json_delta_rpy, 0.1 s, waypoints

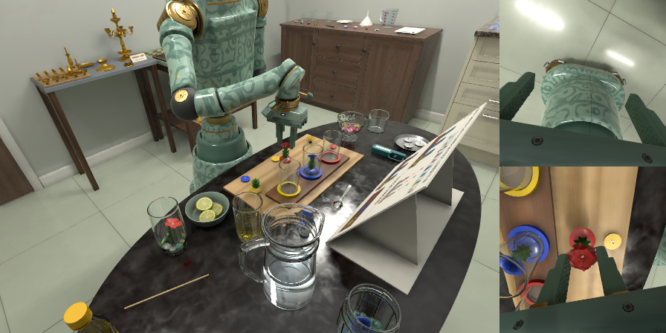R 495 -274 843, 0 0 -100, -100 0 0, 32. L 342 71 722, 0 0 -100, 0 -100 0, 110. Base. Camera 820 -968 1300, -46 68 -58, 85 53 -5

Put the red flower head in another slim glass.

{"right": {"position": {"x": 0.0, "y": 0.0, "z": 50.0}, "rotation": {"roll": -0.2, "pitch": 0.1, "yaw": 0.0}, "grip": 0.26}, "left": {"position": {"x": -0.3, "y": 0.2, "z": 0.4}, "rotation": {"roll": 0.0, "pitch": -0.1, "yaw": 0.0}}, "base": {"forward": 0.4, "left": 0.5, "turn_left": 0.0}}
